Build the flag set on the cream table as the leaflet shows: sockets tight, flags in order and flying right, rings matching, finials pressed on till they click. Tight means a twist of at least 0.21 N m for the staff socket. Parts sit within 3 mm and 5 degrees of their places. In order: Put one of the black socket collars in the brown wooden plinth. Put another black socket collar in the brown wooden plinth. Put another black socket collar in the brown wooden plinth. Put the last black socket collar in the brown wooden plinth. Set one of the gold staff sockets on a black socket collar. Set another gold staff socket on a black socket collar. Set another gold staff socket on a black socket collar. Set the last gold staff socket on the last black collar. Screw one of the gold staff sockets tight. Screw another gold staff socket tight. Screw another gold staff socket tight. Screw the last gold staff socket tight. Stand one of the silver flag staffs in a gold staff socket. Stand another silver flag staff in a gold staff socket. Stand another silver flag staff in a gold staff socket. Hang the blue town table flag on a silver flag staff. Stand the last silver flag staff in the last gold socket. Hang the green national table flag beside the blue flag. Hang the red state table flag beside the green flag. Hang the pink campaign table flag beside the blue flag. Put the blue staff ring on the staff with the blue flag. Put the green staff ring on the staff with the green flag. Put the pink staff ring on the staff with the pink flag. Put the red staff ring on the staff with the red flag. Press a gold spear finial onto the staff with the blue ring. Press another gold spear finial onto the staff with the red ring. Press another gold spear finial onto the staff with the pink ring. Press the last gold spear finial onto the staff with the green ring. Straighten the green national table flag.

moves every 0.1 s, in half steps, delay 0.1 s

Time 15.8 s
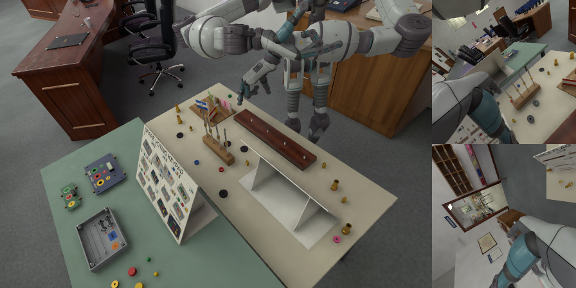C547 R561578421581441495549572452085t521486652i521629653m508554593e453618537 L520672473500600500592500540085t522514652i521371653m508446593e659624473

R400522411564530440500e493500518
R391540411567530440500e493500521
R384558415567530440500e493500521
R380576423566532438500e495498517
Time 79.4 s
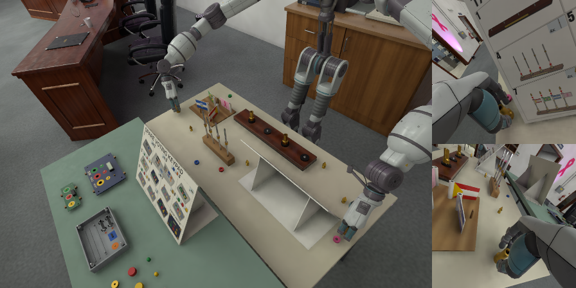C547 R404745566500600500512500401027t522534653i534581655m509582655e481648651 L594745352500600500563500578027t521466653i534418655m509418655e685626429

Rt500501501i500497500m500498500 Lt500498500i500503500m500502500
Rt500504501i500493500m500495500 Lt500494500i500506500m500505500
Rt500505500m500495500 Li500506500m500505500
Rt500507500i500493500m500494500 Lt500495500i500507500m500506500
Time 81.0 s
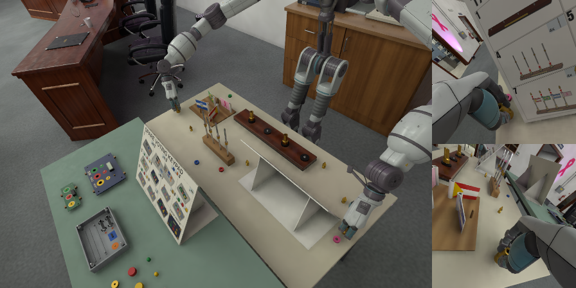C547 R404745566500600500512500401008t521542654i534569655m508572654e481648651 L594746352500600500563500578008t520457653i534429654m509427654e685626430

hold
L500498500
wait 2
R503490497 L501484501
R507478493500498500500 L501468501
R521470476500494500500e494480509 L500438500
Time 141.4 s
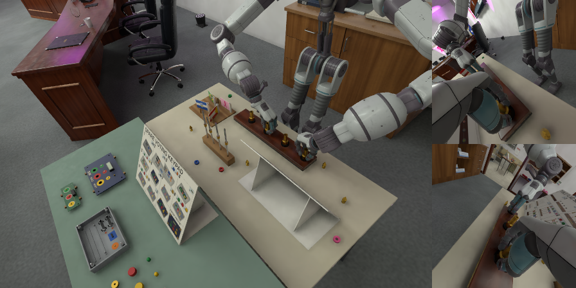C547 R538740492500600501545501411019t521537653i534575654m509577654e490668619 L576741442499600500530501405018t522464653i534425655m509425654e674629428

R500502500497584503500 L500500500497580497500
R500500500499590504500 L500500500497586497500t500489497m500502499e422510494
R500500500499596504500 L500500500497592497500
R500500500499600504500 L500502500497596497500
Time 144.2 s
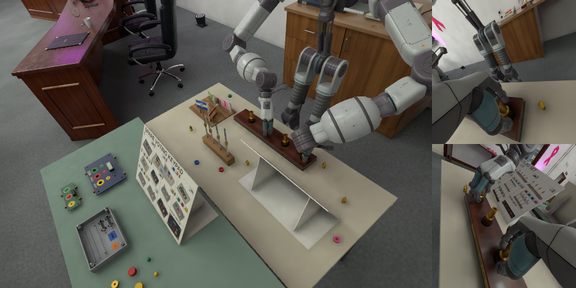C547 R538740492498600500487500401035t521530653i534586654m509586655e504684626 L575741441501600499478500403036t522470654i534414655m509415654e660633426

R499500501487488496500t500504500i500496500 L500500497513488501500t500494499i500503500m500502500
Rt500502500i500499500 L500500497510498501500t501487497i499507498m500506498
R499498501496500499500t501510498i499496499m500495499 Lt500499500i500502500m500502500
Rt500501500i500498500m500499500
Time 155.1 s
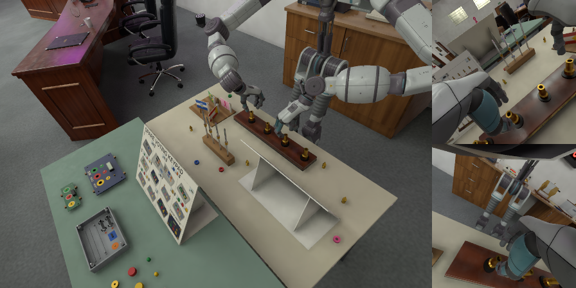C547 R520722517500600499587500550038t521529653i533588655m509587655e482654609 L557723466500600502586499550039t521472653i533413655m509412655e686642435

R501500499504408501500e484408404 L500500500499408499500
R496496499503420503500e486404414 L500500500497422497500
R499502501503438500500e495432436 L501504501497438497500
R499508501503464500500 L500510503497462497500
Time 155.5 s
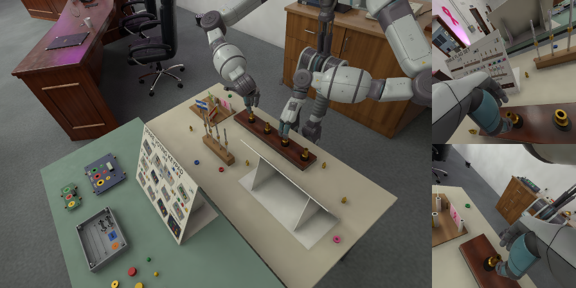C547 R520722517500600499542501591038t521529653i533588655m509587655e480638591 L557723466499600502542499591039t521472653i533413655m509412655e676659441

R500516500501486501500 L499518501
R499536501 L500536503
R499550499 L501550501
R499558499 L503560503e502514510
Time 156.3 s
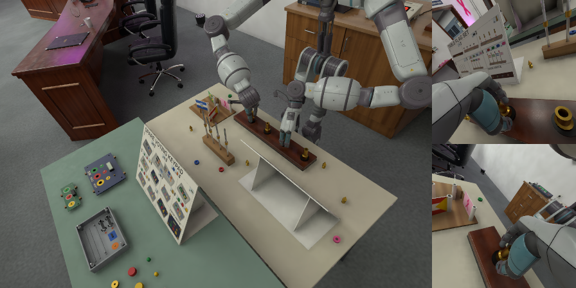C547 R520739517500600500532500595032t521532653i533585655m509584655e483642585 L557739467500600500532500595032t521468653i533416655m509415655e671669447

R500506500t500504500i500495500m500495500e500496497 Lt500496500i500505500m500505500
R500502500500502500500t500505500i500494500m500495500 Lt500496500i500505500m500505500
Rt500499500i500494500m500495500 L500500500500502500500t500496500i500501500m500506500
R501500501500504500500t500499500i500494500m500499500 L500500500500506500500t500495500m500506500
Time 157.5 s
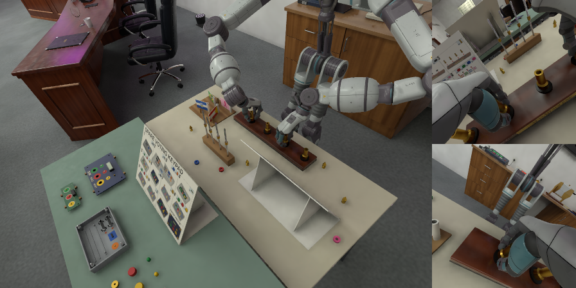C547 R519741517499600501589501546017t521538653i534575654m509576653e482648599 L557741467501600499589499546017t521461653i534422655m509424654e682653439

R501498501497576497500 L499498501503576503500
R501498501497570500500e494508578 L500496503504568501500
R501500501497562500500 L500496503504560501500
R501500501496554499500 L500496503503552500500
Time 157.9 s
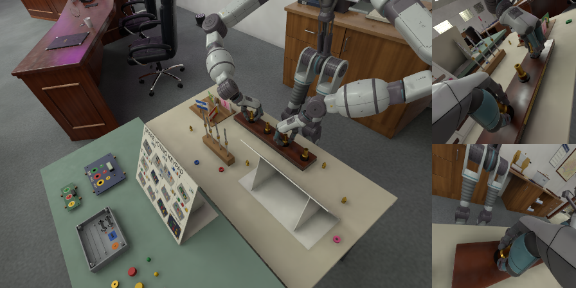C547 R519741517499600501600501492017t521538653i534575654m509576654e480651616 L557741467501600499600499493017t521461653i534423654m509424654e682639433

R501498501496550499500 L500496503500550500500
R503500500497548500500e499498550 L499496501501548499500
R503500500497548500500 L499498501501548499500
R503500500497548500500 L500498503501548499500
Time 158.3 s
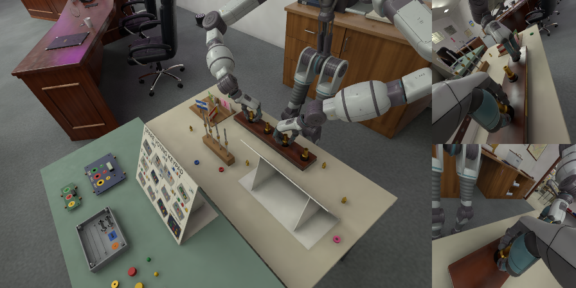C547 R519741517500600501590501457017t520538653i534575654m509576654e479651627 L557741466500600499591500458017t521462653i534424654m509424654e676632429

R503500500499550499500 L500496503501550499500
R503500500500552500500 L499496504501552499500
R503500500499558501500e515520554 L500496503501560499500e467524502
R503500500499564501500t503513497e526534559 L500496503500566500500t502488497i499503499m500504498
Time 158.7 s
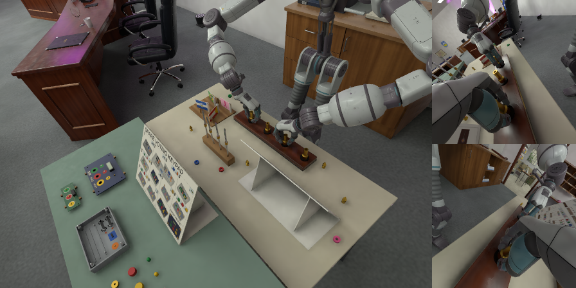C547 R519740517500600501568501427017t520538653i534575654m509576654e480651637 L557741466500600500570500428017t521462653i534424654m509425654e670631427

R501500501497568500500 L500498506499568499500
R500500500497568503500 L499498504500568497500
R501500499497568503500 L501498504500570497500
R503500500497574503500 L501498504500574497500
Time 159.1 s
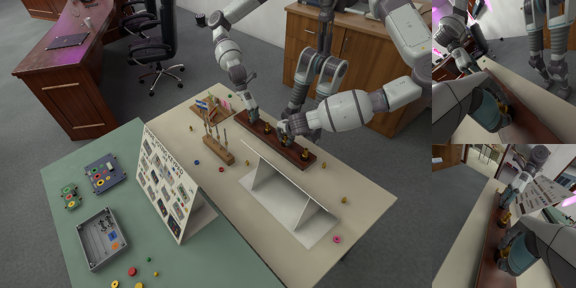C547 R519740517500600501526501403017t521538653i534575654m509576654e486659648 L557741466499600500527501404017t522462653i533424654m509425654e661636427

R503500500499582501500 L500498506499582496500e417510500
R501500499500588503500 L500498506497588497500
R503500497499592504500 L501498504497592497500t500488497m500503499
R501500499499596504500 L503498506497596497500e408502508
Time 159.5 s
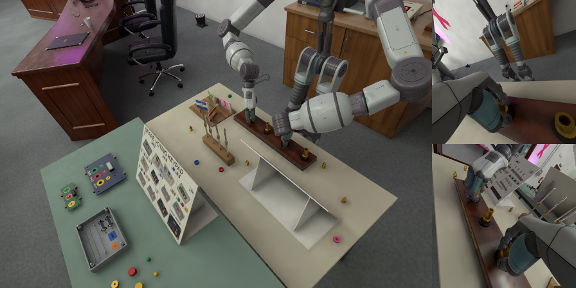C547 R519741517502600501466501406017t521538653i534575654m509576654e498675653 L557741466498600501468500405017t523463653i533424654m509426654e645639428

R501500499500598506500 L503498506496596496500
R503498497501598504500 L501498504496596496500
R503498497501596504500e591580418 L501498504496596496500t498487496m500501499e428492511
R503498497501588504500 L501498504496590499500e432478507
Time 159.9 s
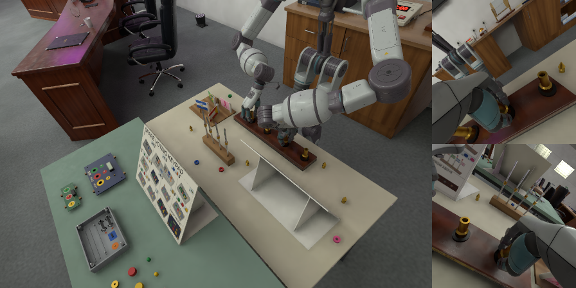C547 R519741517502600499413501450017t520538653i534575654m509576654e518694646 L557741466499600501415500448018t523463653i533424654m509426654e629639429

R503498497503572503500 L501498504496574499500
R503498500503550503500 L503498506497550497500e465484505
R503498500503524503500 L504498504497524497500t497489497
hold
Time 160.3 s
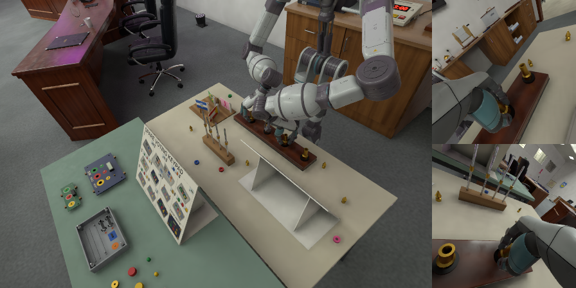C547 R520741517501600499400501494017t520539653i534575654m509577654e532704633 L557741466500600501400500491018t524462653i533423654m509425653e619635430

hold
R501498499503496500500t504510498i499496499m500496499 L503498503497496500500t497491498
R501498499503490500500t501504499i500498499m500499499 L501498501499490499500t499496499i500501500m500501500
R500498500501480501500t500499500i500501500m500501500 L501498501499478499500t501500500i500499500m500499500
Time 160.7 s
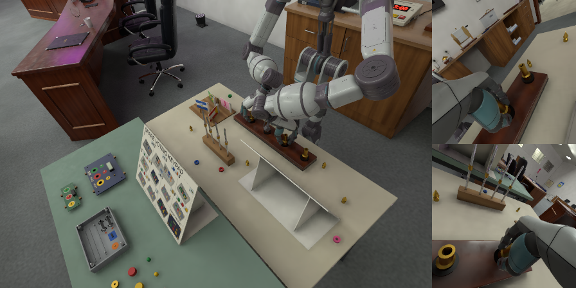C547 R520741517500600500400500493017t521538653i534576654m509577654e532705631 L557741466500600500400500490018t523463653i533423654m509425653e618634430

R500498500500468500500e465480530 L501498501500466500500t500501500
R500498500500450500500t500499500m500501500 L503498500499450501500i500499500m500499500
R500500500500434500500i500501500m500501500 L501500499500436500500t500500499m500498500
R500500500500418497500t500498500i500503500m500502500e423438570 L501500496500418500500t501502500i500498500m500497500e552508492
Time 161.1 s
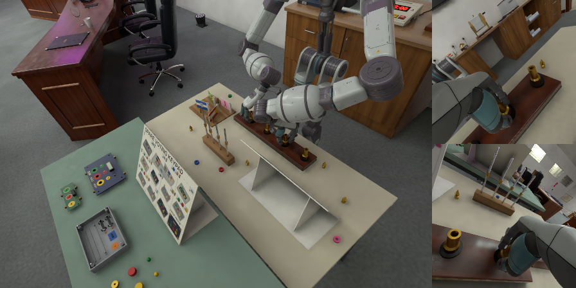C547 R520740517499600501406499465021t521536653i534577654m509579654e526701637 L557741467500600500407500462022t523465654i534421654m509424654e622636430

R499500501500406497500t500494500i500507500m500506500 L503500497500404500500t500505500i500494500m500492500
R497500503500398497500t500490499i500509500m500509500e405406566 L501498496500398500500t500508500i500492500m500491501
R500502503499398496500t500493499m500506500 L503502497503400500500t499505500m500493501
R497500503499402496500t500497500m500503500 L501500496503402503500t499502500m500496501e593494490
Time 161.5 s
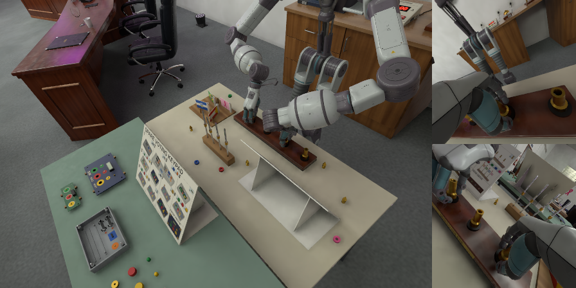C547 R520741517498600502450501413037t521529653i534585654m509586654e509686650 L557741467501600499452499412037t523472653i534415654m509415654e634638428

R497500503499406496500t501500500 L503500497501406501500m500498500
R497498500500414494500i500501500 L503498497501414501500t499499500i500499500
R497498500500424494500t500501500e430412471 L503498497503422503500
R497498500500428494500 L503500497501428504500
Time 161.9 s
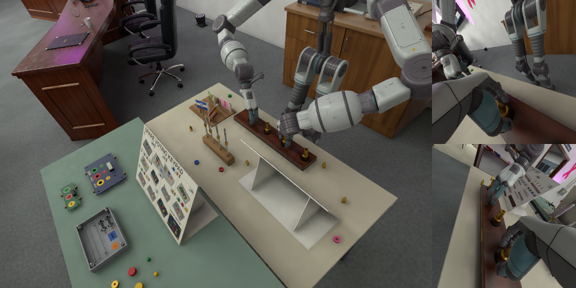C547 R520741517498600500514501401040t521527653i534587654m509588654e492667651 L557741467502600500516499401039t522472653i534413654m509412654e652637427

R496498501501430496500 L501500499500430503500e565480499
R497500500501430496500 L503500500500430503500
R499500499501430496500 L501500499500432503500
R499498499500436497500 L501500499500438503500
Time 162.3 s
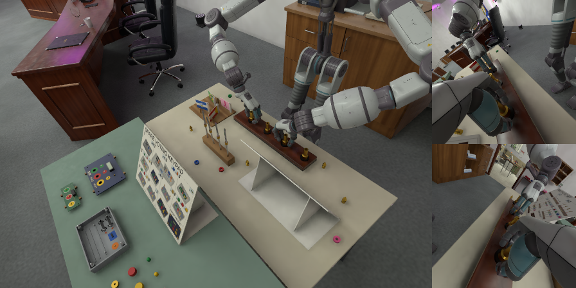C547 R520741517499600499560500420039t521528653i534588654m509588654e481653643 L557741466501600500563499422039t521472653i534412654m509412654e665633427

R499498499501444499500 L503500500501444501500
R500500500504448499500 L503500503501446501500e538502509
R500500497504448499500 L501500501500448503500e547520518
R501500499501448499500 L501500501499450501500e547532523
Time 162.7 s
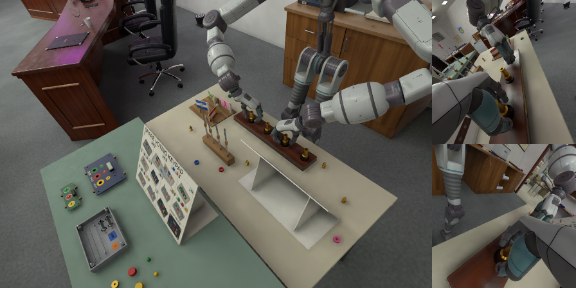C547 R519740517500600499587500451039t521528653i534588654m509588654e480652633 L557741467501600501589499454039t521472653i534412654m509412654e673631428

R503500500501448499500 L503500500499450501500
R500500500503448500500 L501500499499448501500
R500502500503446500500 L503502500499446501500
R500500500503440500500 L500500500499440501500
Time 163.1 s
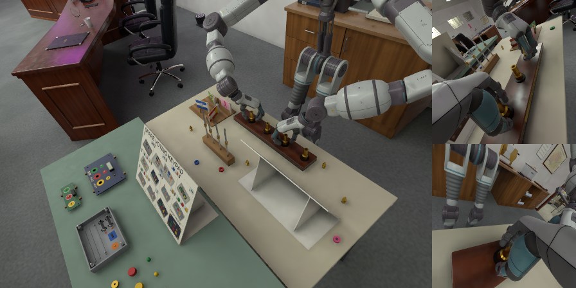C547 R520740517500600499599500487039t521528653i534588654m509588654e480652622 L557741467501600501599499490039t521472653i534412654m509412654e682638432

R500498500501434501500e499488424 L500500497497434500500
R500500497503426503500t500502500i500498500m500498500 L500500497497426500500t500497500i500502500m500502500
R500500497504414501500t500504500i500496500m500495500 L500500500497414500500t500494500i500504500m500505500
R500498497504402501500t500504500m500495500e513478401 L499498499497402500500i500504500e475588540
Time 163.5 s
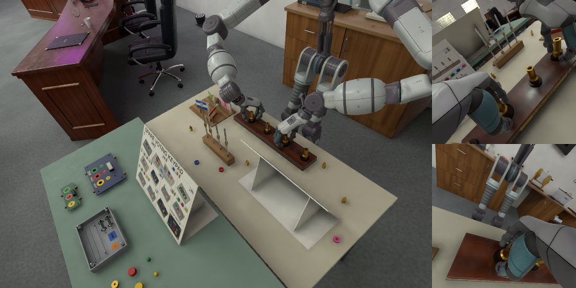C547 R520741517500600499593500536037t521529653i534587654m509587654e480650608 L557741467501600502592499539036t521470653i534413654m509413654e685648438

R500498500503398503500t500504500i500496500m500495500 L499500499497398500500t500495500i500505500m500505500
R499498499503404503500t500503500i500496500m500495500e513470418 L499500499496402499500t500496500i500504500m500505500
R500500500504420501500t500503500i500496500m500495500 L501500501494418497500t500496500i500505500m500505500
R500498500504442501500t500503500i500496500m500495500 L500498500494442497500t500496500i500505500m500505500
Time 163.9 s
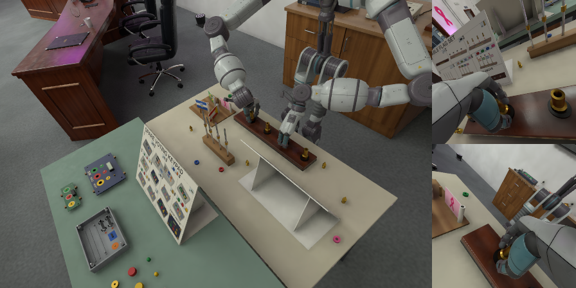C547 R519740517501600499548501588026t521534653i534581654m509580655e483645591 L557741467499600502545498589024t521464653i534419654m509420654e679667447

R500500500503474503500t500503500i500496500m500495500 L501500499496474499500t500501500i500505500m500505500
R500500500501506501500t500499500i500496500m501500500 L500500497496504499500t500498500i500501500m500501500e497494494
R500500500500534500500i500496500m500501499 L500500500497532497500t501493498i499501499m500501499e515466476
R500500500500554500500i500496500 L500500500499554499500t501488497i499503499m500503498
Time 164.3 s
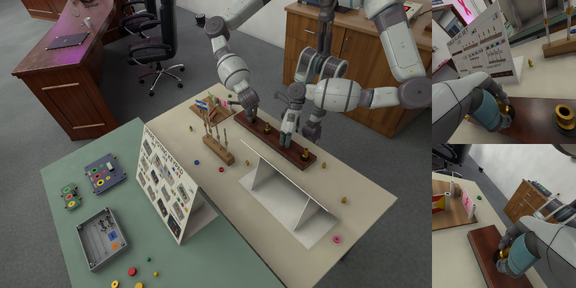C547 R520740517501600500537500593022t521534653i534576654m509578655e484644586 L557741467500600500535500594021t521464654i534422655m509423655e674674451

R500500500500574500500t500502500i499500500m500497499e489518551 L500500500500574500500t501487496i499505498m500504498
R501500499499588501500t501507499i499499499m500495499 L500498497500590503500t501488497i499507498m500505498
R500502500497596500500t501511498i499496499m500494499 L500496497501596501500
R500500500499594499500t501511497i499495498m499494498e489520592 L499496499501594501500e526408459
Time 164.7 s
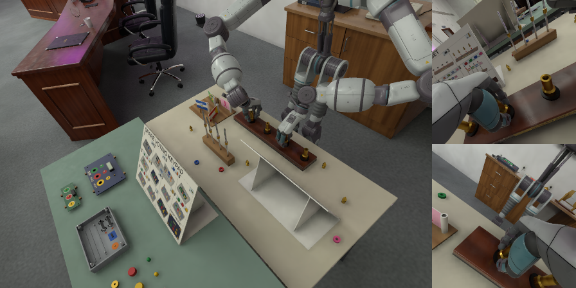C547 R520740517499600500581501558019t522536653i534576654m509576654e482648596 L557741467501600499580500561018t522461653i534421654m509424654e682660443

R499500501497586497500t500511497i499494498m499494498 L499496499503584503500
R500500500497578497500 L500496500503578503500
R501500501496568499500e495508576 L499496501503568503500
R501500501497558500500 L499496501501558501500
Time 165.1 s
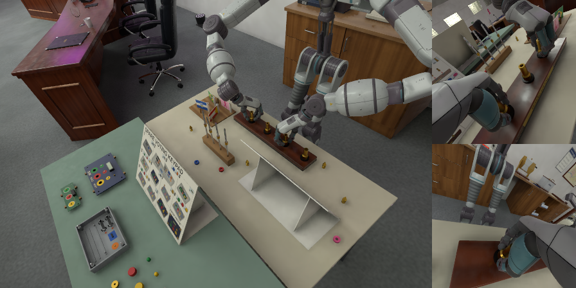C547 R520741517500600501600500501018t521537653i534575654m508575654e480652614 L557741466501600499600499504018t521461653i534422654m509424654e685644436

R500500500497554500500t501510498i499495499 L499496501503552500500
R500500500497552500500t501511498 L499496501503552500500
R501500501497550500500t500507498i499496499m500497499e499500555 L499496501503552500500
R501500501497550500500 L499496501500550500500
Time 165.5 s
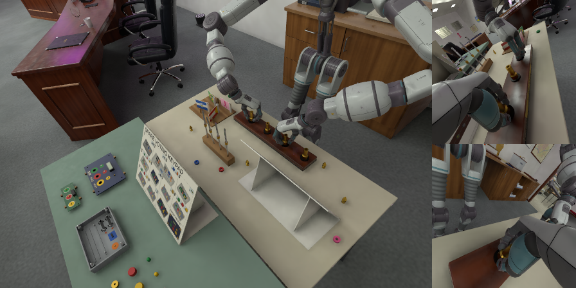C547 R519740517500600501592501462018t521537653i534575654m508575654e480652626 L557741466500600500594500465018t521461653i534422654m509424654e680636431

R500500500497550500500t500508498 L499498501500550500500
R500502500497552500500i499497499 L499496501501552499500
R501502501497558500500t501509498i499496499e516520558 L499496501501560499500
R500502500497566500500e526532562 L499498501500566497500
